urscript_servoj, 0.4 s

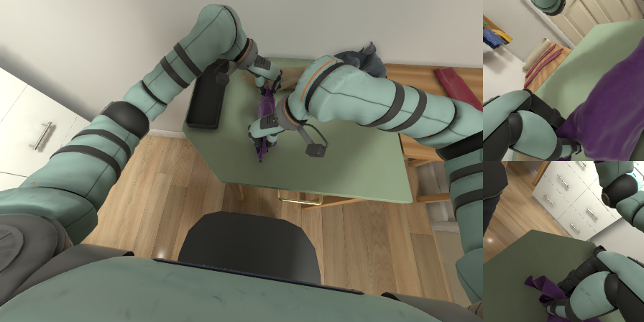R joints 76 45 -54 126 102 -88 29, 390 -9 823, -1 -11 -99, 4 99 -11, 0, tips 13 30 105, 17 42 105, 3 42 107. L joints 71 31 -36 88 108 -87 -9, 554 -14 823, 1 -15 -99, -3 99 -15, 0, tips 13 -30 105, 19 -42 105, 4 -41 106. Torso joints 129. Base. Camera 208 9 1204, 33 8 -94, 13 -99 -4
servoj([1.3218, 0.7826, -0.9438, 2.1996, 1.7830, -1.5384, 0.5140]) # right
rq_move(255) # right
set_thumb([0.013, 0.030, 0.105]) # right
set_index([0.017, 0.042, 0.105]) # right
set_middle([0.003, 0.042, 0.107]) # right
servoj([1.2319, 0.5373, -0.6272, 1.5298, 1.8838, -1.5193, -0.1597]) # left
rq_move(255) # left
set_thumb([0.013, -0.030, 0.105]) # left
set_index([0.019, -0.042, 0.105]) # left
set_middle([0.004, -0.041, 0.106]) # left
set_torso([0.129])
set_base([0.000, 0.000, 0.0000])

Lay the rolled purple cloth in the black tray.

servoj([1.4313, 0.6975, -1.0192, 2.1338, 1.8081, -1.5973, 0.6054]) # right
set_thumb([0.014, 0.047, 0.100]) # right
set_index([0.016, 0.032, 0.101]) # right
set_middle([0.004, 0.036, 0.103]) # right
servoj([1.1596, 0.5806, -0.5604, 1.5670, 1.9354, -1.4920, -0.2365]) # left
set_thumb([0.013, -0.040, 0.102]) # left
set_index([0.017, -0.035, 0.103]) # left
set_middle([0.004, -0.037, 0.104]) # left
set_base([0.000, 0.000, -0.0002])
